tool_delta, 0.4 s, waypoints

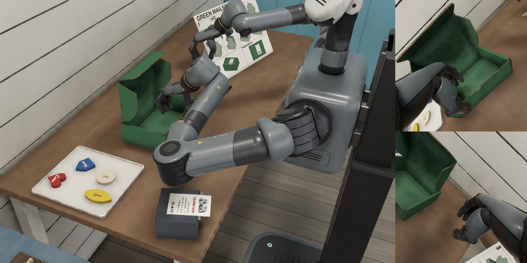R 22 726 1438, -6 100 1, -97 -6 23, 31, tips 17 23 123, 26 70 124, 6 71 125, -15 71 121. L -65 777 1159, -3 100 0, 85 2 -53, 54, tips 17 -11 123, 27 -82 124, 6 -82 124, -16 -83 121. Base. Camera 1682, 0 60 80, 100 -1 0

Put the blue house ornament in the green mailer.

R501500500500500500501t499501500i500500500m500500500r500500500 L334517495487502496501t500500500i500500500m500500500r500500500 B500500500
